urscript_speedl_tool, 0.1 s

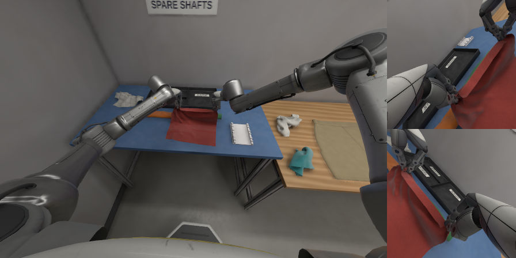R 133 503 613, 1 100 6, -25 -6 97, 0, tips 18 47 131, 26 52 135, 5 49 135, -12 51 131. L -97 510 649, 1 100 6, -45 6 -89, 0, tips 17 -42 135, 25 -55 136, 8 -54 135, -11 -52 132. Base. Head 5 48. Camera 630, 0 75 66, 100 0 0

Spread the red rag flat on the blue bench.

speedl(in_tool([0.034, -0.066, 0.009, 0.02, 0.00, 0.05]), a=5) # right
rq_move(255) # right
set_thumb([0.000, 0.000, 0.000]) # right
set_index([0.000, 0.000, 0.000]) # right
set_middle([0.000, 0.000, 0.000]) # right
set_ring([0.000, 0.000, 0.000]) # right
speedl(in_tool([0.010, 0.057, 0.026, -0.02, -0.03, 0.04]), a=5) # left
rq_move(254) # left
set_thumb([0.000, 0.000, 0.000]) # left
set_index([0.000, 0.000, 0.000]) # left
set_middle([0.000, 0.000, 0.000]) # left
set_ring([0.000, 0.000, 0.000]) # left
set_base([0.000, 0.000, 0.00])
set_head([0.00, 0.00])
